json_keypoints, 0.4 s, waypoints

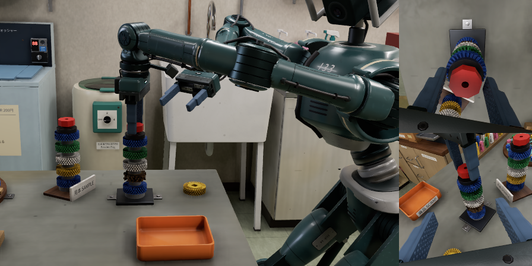R 468 -45 218, 63 65 -42, 72 -70 0, 77. L 575 54 187, -1 -3 -100, 25 97 -3, 49. Base. Camera 591 1238 520, -14 -95 -28, -99 13 4
{"right": {"points": [391.8, -123.1, 268.8, 432.8, -11.1, 218.4, 502.3, -78.7, 218.1]}, "left": {"points": [575.9, 57.5, 306.7, 584.0, 87.1, 185.6, 566.6, 20.3, 187.8]}, "base": [0.0, 0.0, 0.000]}

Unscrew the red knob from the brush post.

{"right": {"points": [391.9, -123.2, 268.8, 432.8, -11.2, 218.4, 502.4, -78.8, 218.1]}, "left": {"points": [575.8, 57.2, 306.6, 572.9, 66.6, 186.3, 577.7, 40.6, 187.0]}, "base": [-0.1, -0.1, 0.000]}
